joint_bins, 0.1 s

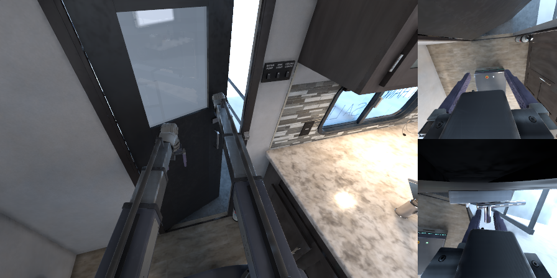R joints 8 191 212 -14 -73 -21, 907 -343 1081, 25 -26 -93, 23 -92 32, 28. L joints -16 105 105 0 -90 16, 638 3 1065, 0 0 -100, 0 -100 0, 80. Torso joints 814. Camera 43 -21 1771, 72 -18 -67, -24 -97 0

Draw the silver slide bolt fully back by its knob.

128 128 128 128 128 128 90 128 128 128 128 128 128 255 128
